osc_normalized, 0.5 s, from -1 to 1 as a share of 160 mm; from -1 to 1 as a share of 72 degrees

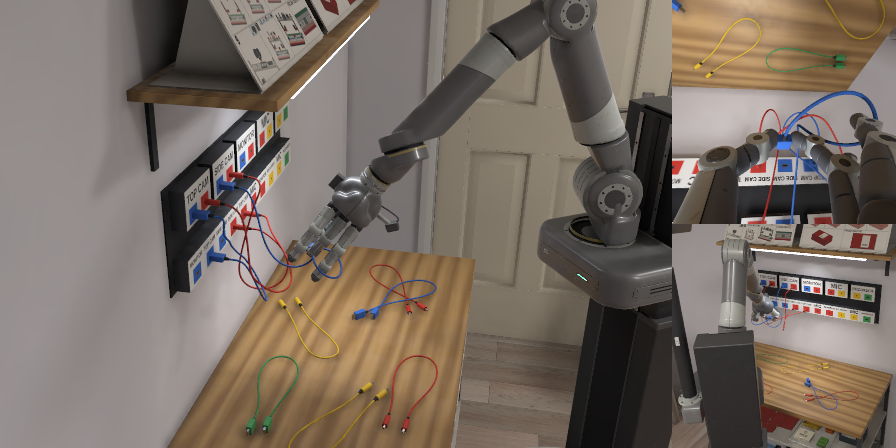R 644 -166 1104, 55 -28 -79, 53 85 6, 13, tips 0 -18 175, 30 95 177, 0 17 178, -30 95 176. Base. Camera 1164 1232 1852, -34 -84 -42, -93 37 1

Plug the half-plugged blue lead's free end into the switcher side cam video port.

[0.255, -0.153, -0.032, 0.000, 0.000, 0.000, 1.00, 0.000, 0.000, 0.000, 0.000, 0.000, 0.000, 0.000, 0.000, 0.000, 0.000, 0.000, 0.000, 0.000, 0.000, 0.000]
